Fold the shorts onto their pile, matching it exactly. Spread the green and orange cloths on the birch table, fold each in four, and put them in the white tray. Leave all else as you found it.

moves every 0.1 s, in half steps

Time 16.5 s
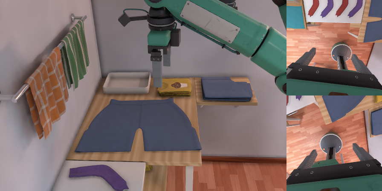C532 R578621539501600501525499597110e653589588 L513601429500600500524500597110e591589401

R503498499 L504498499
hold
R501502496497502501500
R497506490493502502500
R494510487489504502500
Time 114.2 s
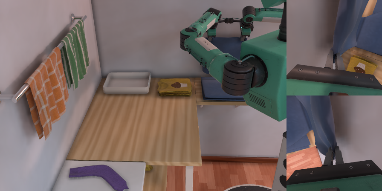C532 R649689709504587550507450586008e738648666 L599690714503587550493550413007e554644603

hold
hold
hold
hold
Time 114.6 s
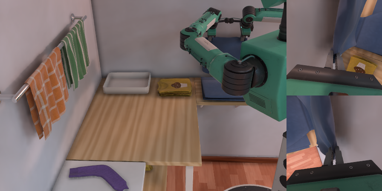C532 R649689709504587550507450586008e738648666 L599690714503587550493550413007e554644603

hold
hold
hold
hold
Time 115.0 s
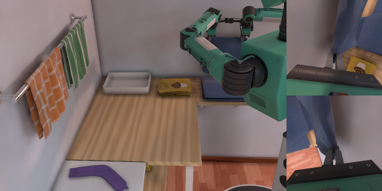C532 R649689709504587550507450586008e738648666 L599690714503587550493550413007e554644603

hold
hold
hold
hold
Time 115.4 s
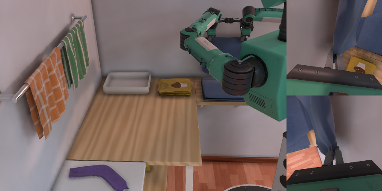C532 R649689709504587550507450586008e738648666 L599690714503587550493550413007e554644603

hold
R501500498 L499500496
R501514503502500501500 L499512502502500501500
R501528509504500499500 L499528508504500499500
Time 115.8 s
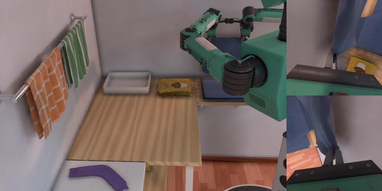C532 R649691710504587550507450586008e738649666 L599691714503587550493550414007e555644603

R500534511506500500500 L500536513506500500500
R500536511506500500500 L500536511506500500500
R501532504504500499500 L501530504504500499500
R500526500 L501528498
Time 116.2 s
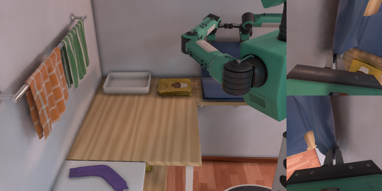C532 R649699713504585553507447585008e738652665 L599699717503585553493553415007e556650603

R499524497503500499500 L499524496503500499500
R499526496 L499526496
R499528496503500499500 L498526495502500501500e506512502
R500524494 L499524496504500501500
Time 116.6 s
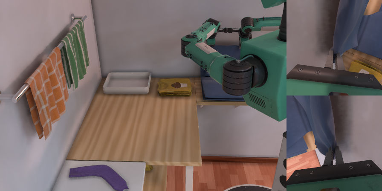C532 R649705712504584554506446584008e738654665 L599705717504585553493553416007e556653603

R499518485504500501500 L497516484
R498512471e500498500 L496512469503500499500
R496508464503500499500e495498502 L494508464
R496506464 L497508463503500499500
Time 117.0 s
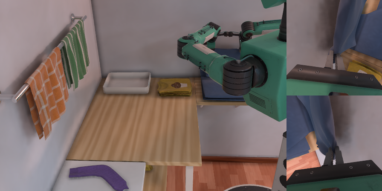C532 R649708708504583555507445583008e738654665 L599709712504584555493555417007e550654601

R498508465 L496510464
R500512466503500499500 L496512464502500501500
R499518468504500499500 L498516465504500501500
R497522467506500500500 L497522467506500500500
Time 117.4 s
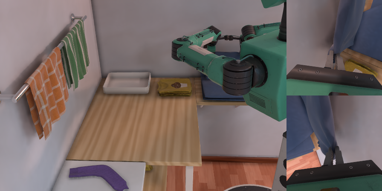C532 R648712702504583556506443582008e738656665 L599712706504582556493557418007e543655598

R497526467506500500500 L496526469507500498500
R497528467507500498500 L496528469507500498500
R496528469507500498500 L496528469506500500500
R496528469507500498500 L497528467506500500500
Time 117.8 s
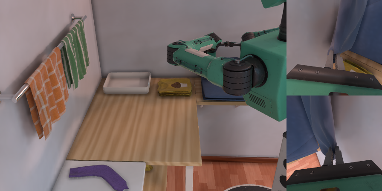C532 R648718695505580560506440580008e737659666 L598718699504580560494560421007e537659594

R498526470506500500500 L496526469506500500500e481516487
R499526468506500500500 L496526469506500500500e483516488
R499526468507500498500 L496526469506500500500e480516484
R497528467507500498500 L497528467507500498500
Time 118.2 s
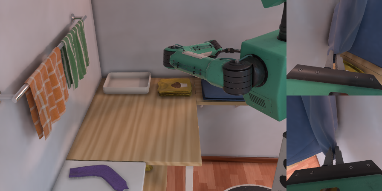C532 R647724689505577564506436577008e735663666 L598724693504577564494564423007e533662591

R496528469507500498500 L495528468507500498500
R496528469507500498500 L495526468506500500500
R497524467506500500500 L497526467506500500500
R498522465506500500500 L497524467506500500500
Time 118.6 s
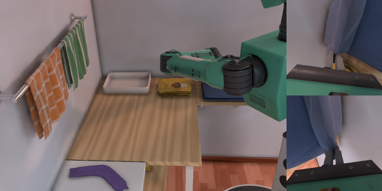C532 R647730683505574567506433574008e731668667 L597730687505574567494567426007e528667587

R500522466509502499500 L498522465507500498500
R497522467509502499500 L495522466509500499500
R497522467507500498500e475518506 L495522466508500501500
R497522467507500498500 L495522466506500500500
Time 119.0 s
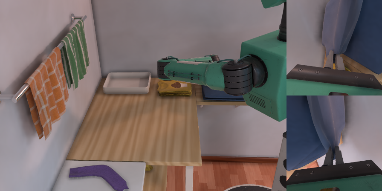C532 R646736676505570571506429570008e727672667 L596736680505570571494571430007e525673582

R497522467509500499500 L497520467507500498500
R499522468507500498500 L496522469507500498500
R499512478504500499500 L499512480506500500500
R499502491 L499502491
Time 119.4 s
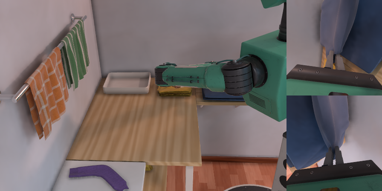C532 R646740671506567574505426567008e723677668 L596740675506567574495574433007e522679578

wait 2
L499498497
hold
L499498497
L498500499
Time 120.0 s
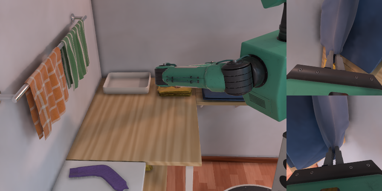C532 R646740671506567574505426567008e723677668 L596740675505567574494574433007e522679578

hold
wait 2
R501498496 L498498495
R500504487503500499500 L498504487
R499510478504500499500 L497510480504500499500
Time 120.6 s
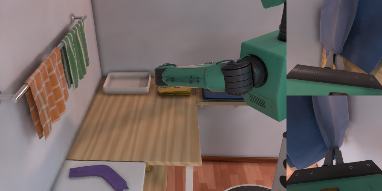C532 R646740670505567574505425566008e722678667 L596741674506567574494574433007e522679577

R498514476504500499500 L496512475
R498512476504500499500 L496512475506500500500
R498514476504500499500 L498512476
R498514476506500500500 L498516476504498499500e495516485
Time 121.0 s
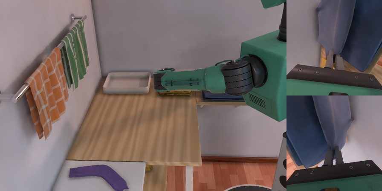C532 R645744665505564576505423564008e719682667 L595744670506564576494577436007e520684574

R500512477507502498500 L497512478506498500500
R499510478 L497510480506500500500
R497510480504500499500 L497510480504500499500
R499510480504500499500 L497510480504500499500
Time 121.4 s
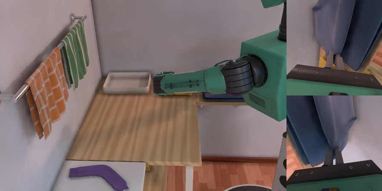C532 R645747661506561579505421561008e716686666 L595747666506561579495579439007e519687570

R499512478504500499500 L497510480506500500500
R499510478506500500500 L499510480506500500500
R499508480 L498508482
R500504483503500499500 L498506482503500499500
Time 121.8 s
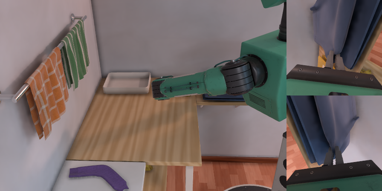C532 R645749658506559581505419558008e713690665 L595749662506559581495581441007e518691567

R499504485503500499500 L497504484
R499504485 L497502484502500501500
R500500489503502499500 L498500489502500501500
R500498494
